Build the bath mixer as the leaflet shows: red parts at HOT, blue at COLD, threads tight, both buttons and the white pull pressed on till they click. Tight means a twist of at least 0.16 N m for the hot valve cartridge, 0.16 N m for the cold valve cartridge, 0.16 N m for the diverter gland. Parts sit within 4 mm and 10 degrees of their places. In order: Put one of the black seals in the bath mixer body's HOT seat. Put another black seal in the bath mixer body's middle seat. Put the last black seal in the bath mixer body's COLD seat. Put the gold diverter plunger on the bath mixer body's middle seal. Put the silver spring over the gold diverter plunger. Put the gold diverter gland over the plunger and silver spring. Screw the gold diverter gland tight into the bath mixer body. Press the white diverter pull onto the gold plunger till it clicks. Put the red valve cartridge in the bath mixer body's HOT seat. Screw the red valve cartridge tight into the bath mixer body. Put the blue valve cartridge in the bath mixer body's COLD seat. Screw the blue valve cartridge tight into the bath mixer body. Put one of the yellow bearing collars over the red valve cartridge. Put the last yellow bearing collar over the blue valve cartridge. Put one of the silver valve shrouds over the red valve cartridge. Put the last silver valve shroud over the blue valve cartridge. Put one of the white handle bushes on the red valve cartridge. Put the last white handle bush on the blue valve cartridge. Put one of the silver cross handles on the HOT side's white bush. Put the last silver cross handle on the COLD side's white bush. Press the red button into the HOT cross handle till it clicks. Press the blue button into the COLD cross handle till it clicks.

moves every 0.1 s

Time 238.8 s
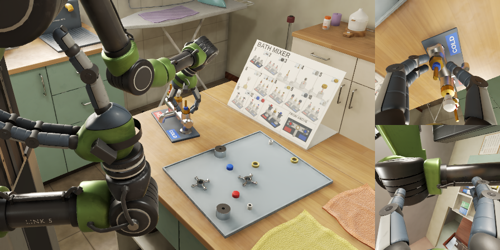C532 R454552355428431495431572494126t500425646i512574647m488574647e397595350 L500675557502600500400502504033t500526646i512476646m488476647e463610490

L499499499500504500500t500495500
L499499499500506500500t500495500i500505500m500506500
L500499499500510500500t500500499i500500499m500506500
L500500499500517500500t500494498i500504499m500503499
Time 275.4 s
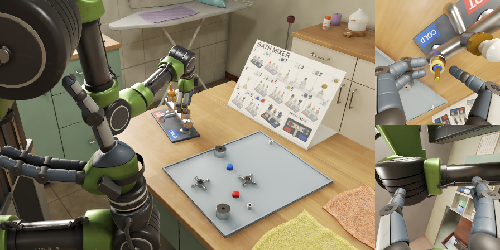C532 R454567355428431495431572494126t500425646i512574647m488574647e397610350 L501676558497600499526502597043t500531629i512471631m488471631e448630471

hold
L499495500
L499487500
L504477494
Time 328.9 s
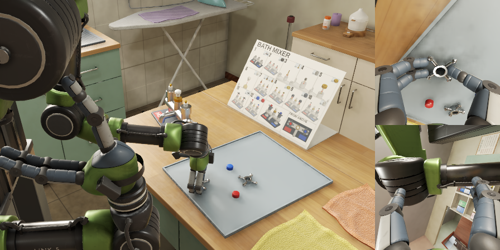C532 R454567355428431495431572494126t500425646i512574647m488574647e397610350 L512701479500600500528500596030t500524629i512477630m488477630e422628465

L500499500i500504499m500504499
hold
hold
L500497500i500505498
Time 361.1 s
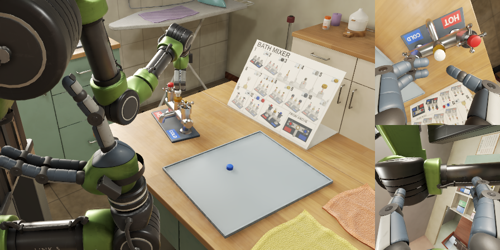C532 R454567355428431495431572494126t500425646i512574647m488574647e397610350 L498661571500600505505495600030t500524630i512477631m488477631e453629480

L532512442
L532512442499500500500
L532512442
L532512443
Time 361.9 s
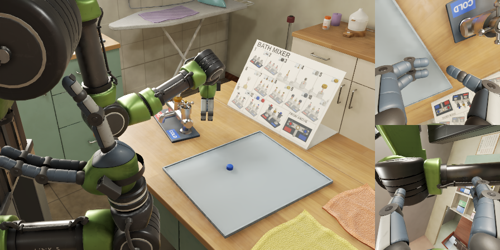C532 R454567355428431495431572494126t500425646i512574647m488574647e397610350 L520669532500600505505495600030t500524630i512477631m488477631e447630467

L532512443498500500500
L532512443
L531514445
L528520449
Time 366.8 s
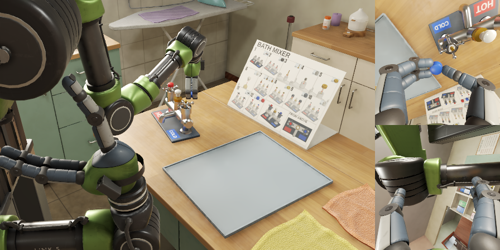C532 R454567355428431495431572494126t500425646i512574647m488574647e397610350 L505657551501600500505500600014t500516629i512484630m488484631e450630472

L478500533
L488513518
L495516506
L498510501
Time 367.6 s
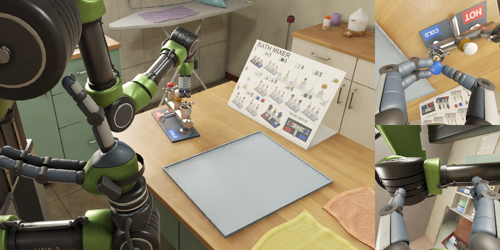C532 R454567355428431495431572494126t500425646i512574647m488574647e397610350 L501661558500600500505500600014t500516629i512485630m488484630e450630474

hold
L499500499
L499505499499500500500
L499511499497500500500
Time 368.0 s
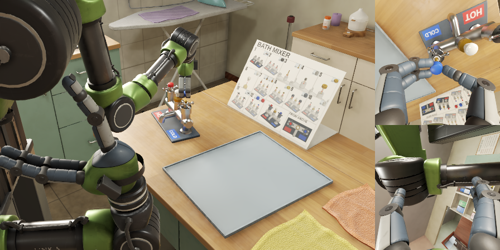C532 R454567355428431495431572494126t500425646i512574647m488574647e397610350 L500662558500600499505501600015t500516629i512485630m488484630e450630474

L500515499
L500515500
L500513500
L499510499
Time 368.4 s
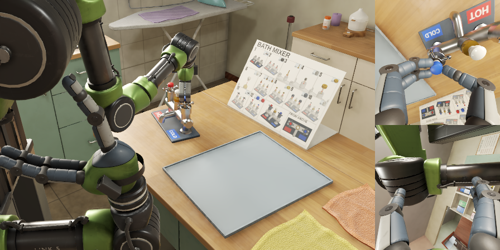C532 R454567355428431495431572494126t500425646i512574647m488574647e397610350 L501667558500600497505503600015t500516629i512485630m488484630e450630474

L499508499
L499507499
hold
L500502500
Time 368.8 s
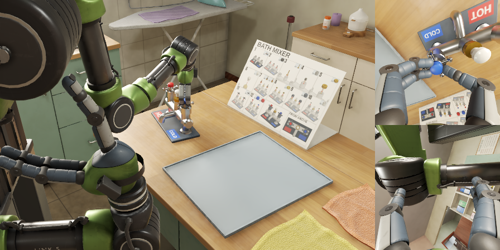C532 R454567355428431495431572494126t500425646i512574647m488574647e397610350 L500669558500600497505503600015t500516629i512485630m488484630e450630474

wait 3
Lt500498499i500502499m500503499
Lt500500501i500501500m500501500
Lt500502500i500499500m500499500
Lt500503500i500497500m500497500
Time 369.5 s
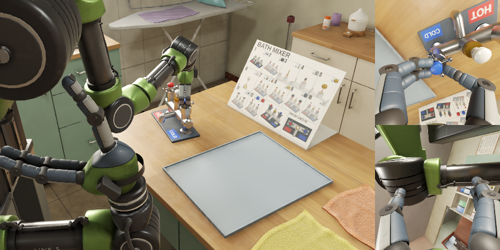C532 R454567355428431495431572494126t500425646i512574647m488574647e397610350 L501669558500600497505503600017t500518630i512484630m488483630e450630474

Lt500504500i500496500m500496500
Lt500506500i500494500m500494500
Lm500496500
hold
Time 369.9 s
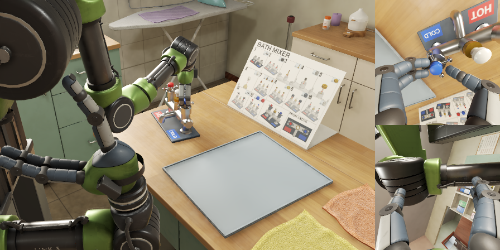C532 R454567355428431495431572494126t500425646i512574647m488574647e397610350 L500670558500600497505503600029t500524629i512478630m488478630e450630474

hold
Li500499500
L499495499
L499486499
L498472498
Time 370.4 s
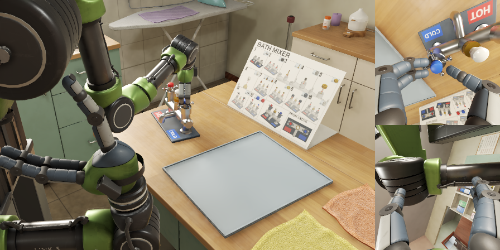C532 R454567355428431495431572494126t500425646i512574647m488574647e397610350 L500667558500600497505503600030t500524629i512477630m488477630e450630474

L497457495
L491452485
L481455470
L472465456
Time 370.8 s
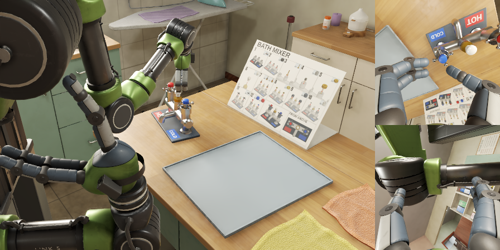C532 R455567355428431495431572494126t500425646i512574647m488574647e397610350 L497652552500600498505502600030t500524629i512477630m488477630e449630473

L466474447
L465481444
L466485446
L471487454
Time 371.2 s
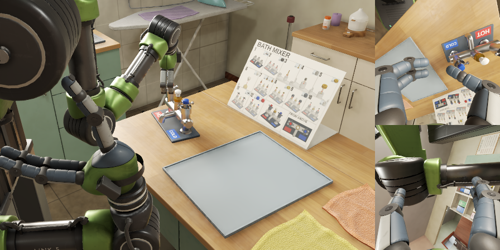C532 R454567355428431495431572494126t500425646i512574647m488574647e397610350 L485645534500600498505502600030t500524629i512477630m488477630e439630460

L478491464
L486494477
hold
L497499496
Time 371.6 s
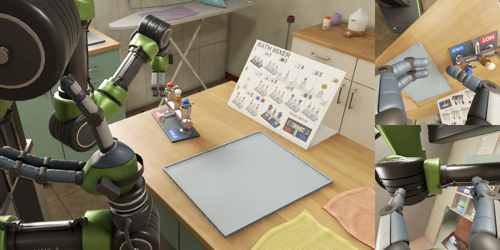C532 R454567355428431495431572494126t500425646i512574647m488574647e397610350 L481643526500600498505502600030t500524629i512477630m488477630e433629452

hold
hold
hold
hold
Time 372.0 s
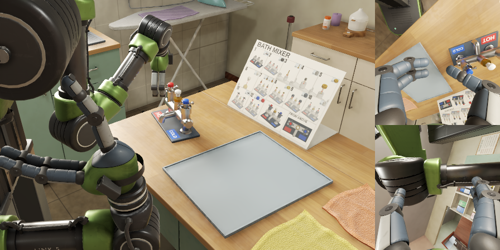C532 R454567355428431495431572494126t500425646i512574647m488574647e397610350 L481643526500600497505503600030t500524629i512477630m488477630e433629452

hold
hold
hold
hold
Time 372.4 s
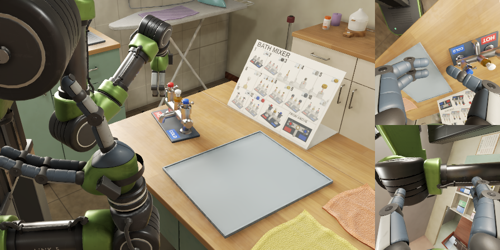C532 R454567355428431495431572494126t500425646i512574647m488574647e397610350 L481643526500600497505503600030t500524629i512477630m488477630e433629452

done
